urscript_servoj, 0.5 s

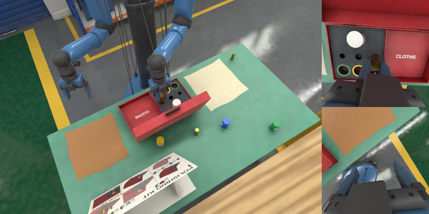R joints 36 -10 120 5 -101 -26, 355 -389 942, 19 -3 -98, -15 -99 0, 94. L joints -35 4 100 -7 -97 44, 429 10 906, 17 4 -98, 18 -98 0, 25. Torso joints 783. Base. Camera 998 -77 1843, -48 7 -88, 20 98 -4
servoj([0.6281, -0.1675, 2.1023, 0.0936, -1.7610, -0.4523]) # right
rq_move(0) # right
servoj([-0.6033, 0.0622, 1.7475, -0.1288, -1.6854, 0.7613]) # left
rq_move(187) # left
set_torso([0.783])
set_base([0.000, 0.000, 0.0000])

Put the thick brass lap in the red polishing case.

servoj([-0.6078, 0.0593, 1.7295, -0.1295, -1.6658, 0.7679]) # left
rq_move(218) # left
